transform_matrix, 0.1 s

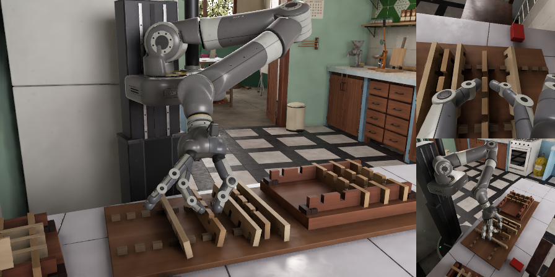R 532 -130 63, 56 -22 -80, -27 -96 7, 15, tips 0 -20 176, 30 123 158, 0 18 178, -30 125 157. Base. Camera 1189 -522 415, -83 50 -26, 51 86 0
matrix: 0.780 -0.272 0.563 0.532 -0.177 -0.960 -0.218 -0.130 0.600 0.071 -0.797 0.063; gripper: 0.015; thumb: 0.000 -0.020 0.176; index: 0.030 0.123 0.158; middle: 0.000 0.018 0.178; ring: -0.030 0.125 0.157
base: 0.000 0.000 0.000

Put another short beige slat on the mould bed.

matrix: 0.779 -0.272 0.564 0.531 -0.178 -0.960 -0.218 -0.134 0.601 0.070 -0.796 0.057; gripper: 0.016; thumb: 0.000 -0.020 0.175; index: 0.030 0.125 0.157; middle: 0.000 0.018 0.177
